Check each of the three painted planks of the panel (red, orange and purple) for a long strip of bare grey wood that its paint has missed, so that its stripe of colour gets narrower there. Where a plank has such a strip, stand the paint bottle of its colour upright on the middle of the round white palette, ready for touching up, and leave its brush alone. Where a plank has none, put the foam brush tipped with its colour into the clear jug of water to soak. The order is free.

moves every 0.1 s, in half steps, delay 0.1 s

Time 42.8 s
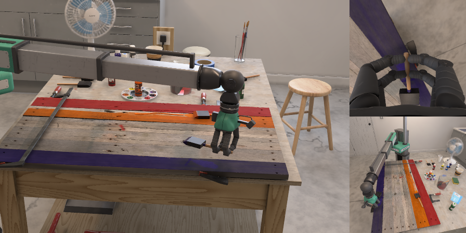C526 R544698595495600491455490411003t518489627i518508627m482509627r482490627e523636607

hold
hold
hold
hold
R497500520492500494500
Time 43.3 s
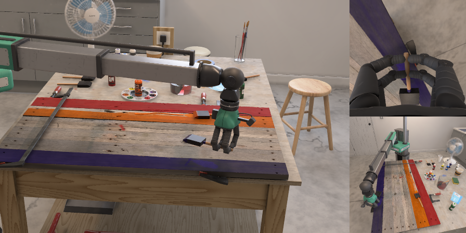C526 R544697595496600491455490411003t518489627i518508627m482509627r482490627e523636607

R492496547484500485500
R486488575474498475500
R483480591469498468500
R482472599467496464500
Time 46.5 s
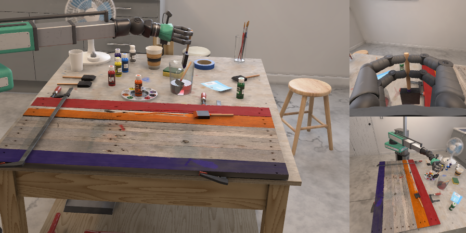C526 R520648761598519511512496401003t518489627i518508627m482509627r482490627e438636744

R485498602506488499500
R487498589503490500500
R490498568503492500500
R494498544503494500500
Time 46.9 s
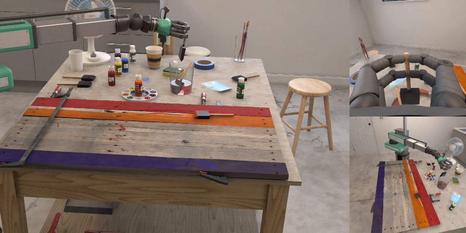C526 R518647782596518519520499402003t518489627i518508627m482509627r482490627e437636758

R497500520
R499500504500498500500
hold
hold
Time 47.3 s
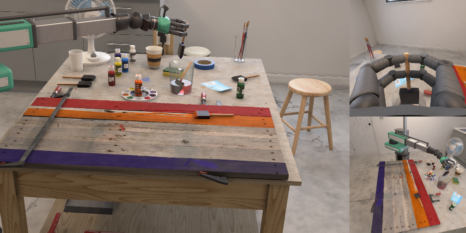C526 R517647786596518522522500402003t518489627i518508627m482509627r482490627e437636760

R500500500
hold
R500508500e500508500
R500520500e500520500
R500532500e500534500
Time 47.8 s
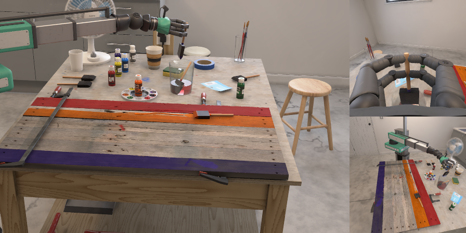C526 R517649786596518522522500402003t518489627i518508627m482509627r482490627e437638759

R500544500e500538500
R500554500e502544501
R500556500e503544500
R500550500e500542500
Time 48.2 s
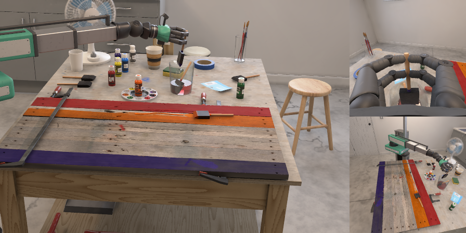C526 R517659786596519522522500403003t518489627i518508627m482509627r482490627e437648760

R500548500e500542500
R500550500e500542500
R500550500i500483487m500486492r500516489e500542500
R500548500e500542500
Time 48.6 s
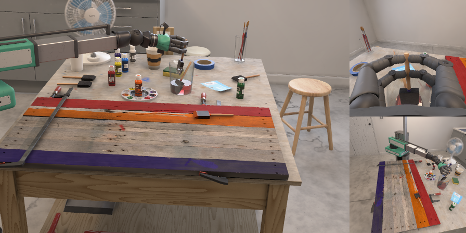C526 R517670786596519522522500402003t518489627i518508627m482509627r482490627e437658760

R500548500e500542500
R500546500e500542500
R500544500e500542500
R500536500e498542499
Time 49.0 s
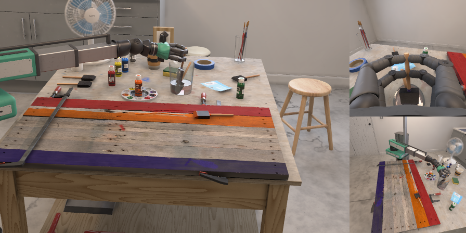C526 R517679786596519522522500402003t518489627i518508627m482509627r482490627e437668759

R500522500e500528500
R500508500e500510500
hold
hold
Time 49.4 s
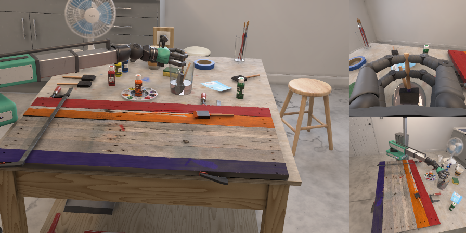C526 R517682786596517522522500402003t518489627i518508627m482509627r482490627e437671759

hold
Rt500509495i500485488m500487492r500515490
Rt500504498i500492495m500494497r500507496
Rt500499500i500499500m500499500r500501500
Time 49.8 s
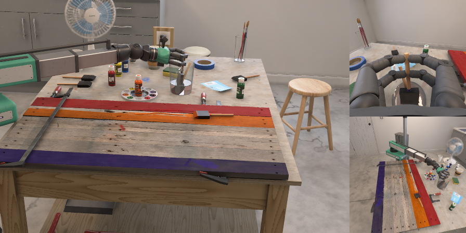C526 R517682786596518522522500402003t518489627i518508627m482509627r482490627e437671759

Rt500498500i500501500m500501500r500499500
Rt500497500i500503500m500502500r500498500
Rt500496500i500504500m500504500r500497500
Rt500494501i500509501m500508501r500492501
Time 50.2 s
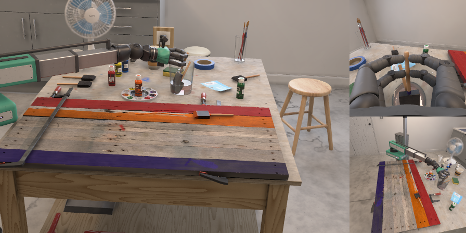C526 R517682786596518522522500402009t518486627i518511628m482512627r482488627e437671759

Rt500495502i500509502m500508502r500493502
Rt500496502i500508502m500506502r500494502
Rt500498502m500504502r500497502
hold
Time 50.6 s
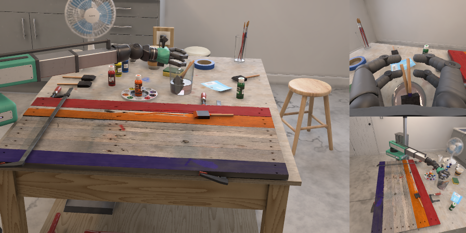C526 R517682786596517522522500402024t518480629i518520630m482520630r482480630e437671759

Rt500499501i500501501r500499501
hold
hold
hold
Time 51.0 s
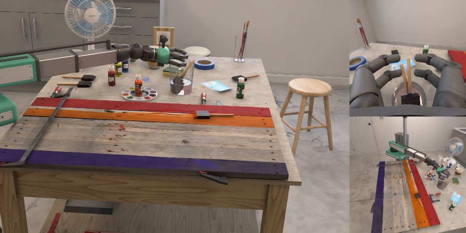C526 R517682786596517522522500402026t518479630i518521631m482521630r482480631e437671759

R500498500
R500488500e500488500
R500470500e500470500
R500454500e500458500
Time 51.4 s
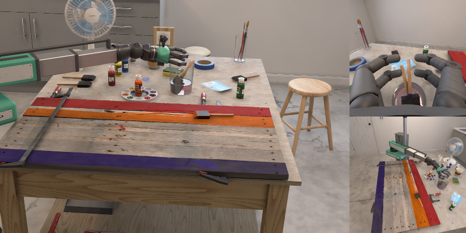C526 R517679786596517522522500402026t518479630i518521631m482521630r482480631e437668759

R500448500e500456500
R500450500e500456500
R500456500e500458500
R500470500e500468500
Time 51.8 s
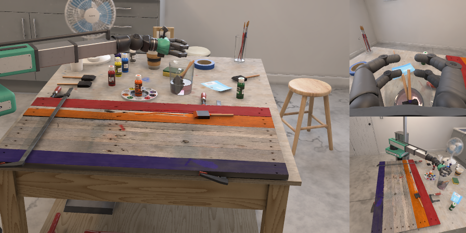C526 R517668786596517522522500403026t518479630i518521631m482521630r482480631e437658759

hold
hold
R476502495t500499500i500501500m500502500r500498500
R451500488500498500500t500490501i500510500m500510500r500490500
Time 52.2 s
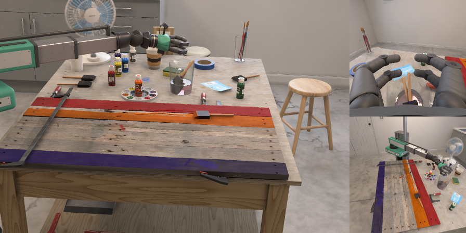C526 R515667786596518522522500402026t518479630i518521631m482521630r482479631e435656759

R422498480500496500500t500486506i500518510m500518510r500482510
R406500478500496500500t500482514i500523516m500523516r500477516
R407500479500496500500t500478514i500525514m500524514r500475514
R428500482500496500500t500478509i500521507m500520507r500479507
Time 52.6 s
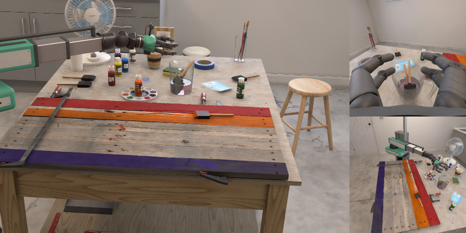C526 R496667782595517525525500403071t518458643i518546645m482546645r482454645e417656752

R457500490
R481500495i500506500r500494500
R496502499t500497500
hold
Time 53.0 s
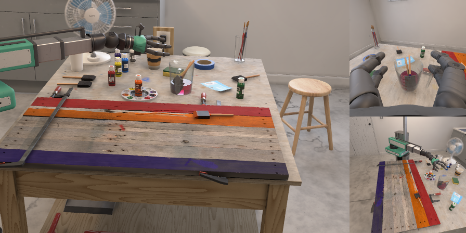C526 R490667780595517526526500403099t518443647i518558647m482557647r482442647e411656750

Rm500501500
R500500500
hold
hold
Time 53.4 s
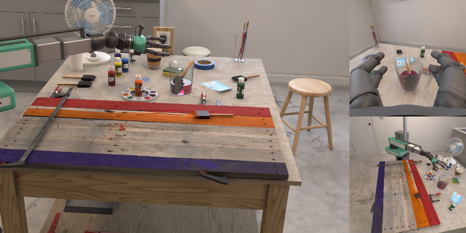C526 R490667780595517526526500403100t518442647i518558647m482558647r482442647e411656750

hold
hold
hold
hold
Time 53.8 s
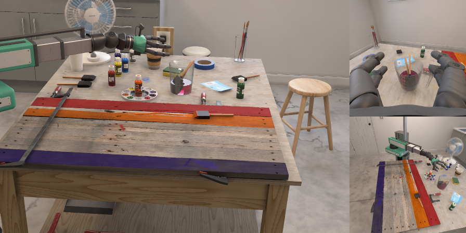C526 R490667780595517526526500403100t518442647i518558647m482558647r482442647e411656750

hold
hold
hold
hold
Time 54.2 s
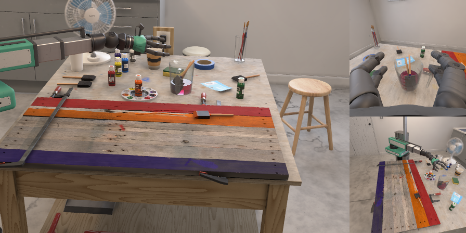C526 R490667780595517526526500403100t518442647i518558647m482558647r482442647e411656750

hold
hold
hold
hold
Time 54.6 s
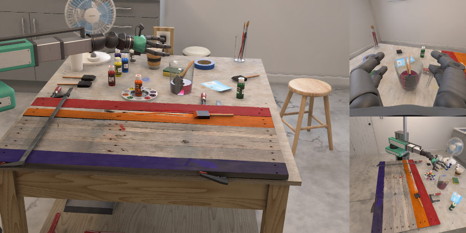C526 R490667780595517526526500403100t518442647i518558647m482558647r482442647e411656750

done
